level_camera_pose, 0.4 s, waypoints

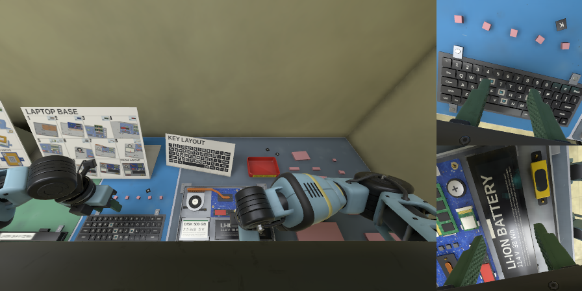R 79 541 102, 1 100 0, 0 0 -100, 62. L -352 493 148, -1 100 0, 100 1 0, 48. Base. Head 0 50. Camera 586, 0 77 64, 100 0 0
R520635275501600500500500400062 L412623287499600500600501500048 B500500500 E500500

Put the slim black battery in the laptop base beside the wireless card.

R553627280
